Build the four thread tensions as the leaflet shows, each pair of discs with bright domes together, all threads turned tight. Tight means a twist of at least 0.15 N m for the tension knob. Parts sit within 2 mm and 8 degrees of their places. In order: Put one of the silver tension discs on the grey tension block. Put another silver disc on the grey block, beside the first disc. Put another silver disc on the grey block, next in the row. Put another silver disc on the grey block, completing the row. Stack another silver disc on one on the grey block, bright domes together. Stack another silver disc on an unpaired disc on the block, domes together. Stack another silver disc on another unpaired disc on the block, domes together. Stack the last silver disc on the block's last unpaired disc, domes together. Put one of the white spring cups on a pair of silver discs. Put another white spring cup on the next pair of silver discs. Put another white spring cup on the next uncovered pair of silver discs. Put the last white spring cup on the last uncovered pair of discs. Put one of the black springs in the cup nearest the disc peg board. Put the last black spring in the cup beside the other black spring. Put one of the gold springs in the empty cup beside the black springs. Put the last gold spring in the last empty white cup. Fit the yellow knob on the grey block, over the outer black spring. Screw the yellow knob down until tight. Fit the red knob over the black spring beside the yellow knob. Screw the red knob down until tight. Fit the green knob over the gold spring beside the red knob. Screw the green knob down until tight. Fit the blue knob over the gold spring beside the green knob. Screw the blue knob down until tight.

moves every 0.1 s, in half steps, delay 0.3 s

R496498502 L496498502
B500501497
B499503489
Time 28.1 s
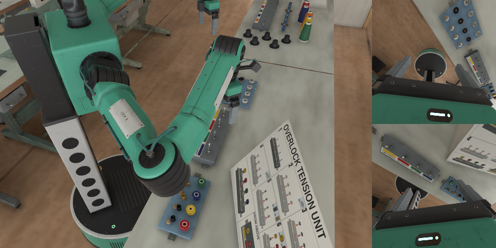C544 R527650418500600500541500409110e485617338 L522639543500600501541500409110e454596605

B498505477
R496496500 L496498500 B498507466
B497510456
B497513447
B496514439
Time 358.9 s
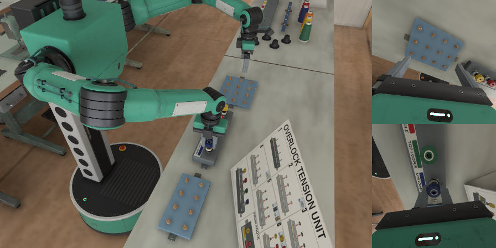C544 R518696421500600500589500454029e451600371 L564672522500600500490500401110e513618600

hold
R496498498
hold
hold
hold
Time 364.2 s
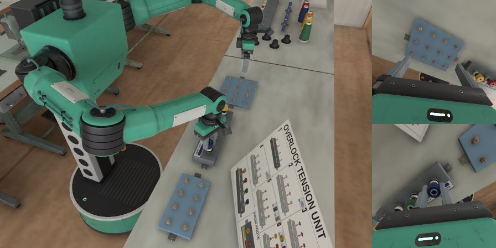C544 R518696422500600499413500450028e449615365 L564673522500600500490500401110e513618600

R496500500500606498500e504490506
R496500500500606498500
R496500500500606498500
R496498500500604498500
R496498500500604498500
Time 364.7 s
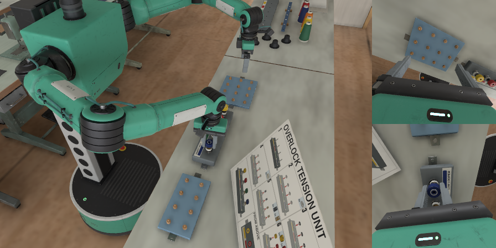C544 R518696422500600500410500544028e449613366 L564673522500600500490500401110e513619600

R496498502500606498500e505486508
R496500502500606500500
R496498502500606500500
R496498502498606498500
R498498502500600498500e505488508
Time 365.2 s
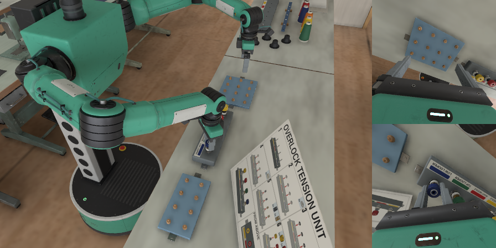C544 R518696422500600500485500599029e450610367 L564672522500600500490500401110e513618600

R498498500500564500500
R498498500500524500500
hold
R498498500500500500505
R498498500500500500519
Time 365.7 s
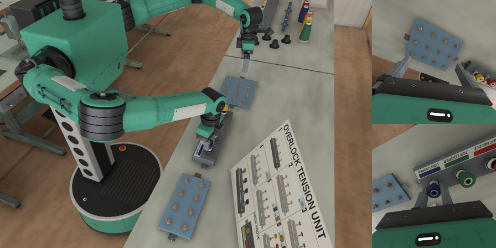C544 R518696422500600500557500582028e450607368 L564672522500600500490500401110e513618600

hold
hold
hold
R498496500
R498478500
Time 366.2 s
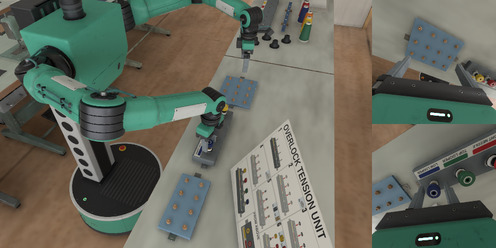C544 R518696422500600500558500582047e450607368 L564673522500600500490500401110e513618600

R496456498500500498540
R492434495500500498540
R486420493500500500540
R471420482500500500527
R454430469
